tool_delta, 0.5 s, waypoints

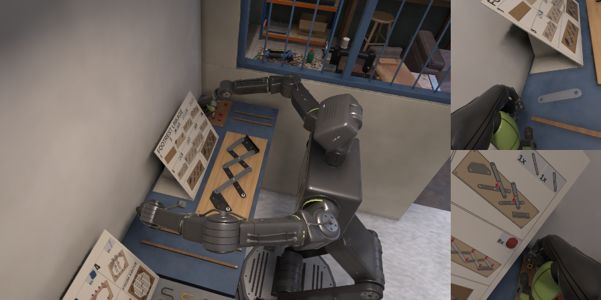R -59 1059 1282, 1 100 1, -91 0 41, 9, tips 17 30 106, 18 64 108, 7 43 74, -10 40 66, -21 39 60. L -222 1063 659, 0 100 0, 42 0 -91, 19, tips 17 -23 107, 17 -71 108, 6 -44 74, -10 -40 66, -22 -39 59. Base. Camera 1950, 3 71 70, 100 -4 0

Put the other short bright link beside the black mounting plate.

R497500501500501500499t500500501i500500500m500500500r500500500l500500500 L502498499500500500500t500500500i500500500m500500500r500500500l500500500 B499498500
